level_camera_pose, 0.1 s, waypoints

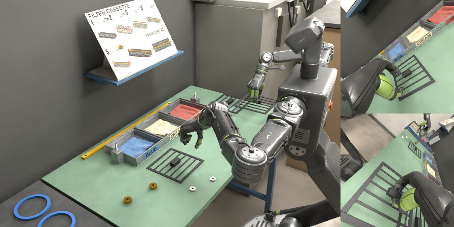R 425 833 1638, -1 100 0, -61 0 -79, 19, tips 15 31 124, 24 65 125, 6 64 125, -10 43 56, -22 42 51. L 49 776 1161, -7 100 4, 81 8 -59, 34, tips 15 -22 125, 24 -71 125, 7 -72 126, -10 -40 66, -22 -39 60. Base. Camera 915, -2 48 88, 100 5 0
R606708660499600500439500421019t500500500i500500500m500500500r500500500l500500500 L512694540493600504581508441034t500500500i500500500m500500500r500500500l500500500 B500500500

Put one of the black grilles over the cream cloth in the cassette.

R597707654499600500438500421004t500505498i500498499m500497499l501500501 L512694540493600504580508441034i500499500r500500499l501500498
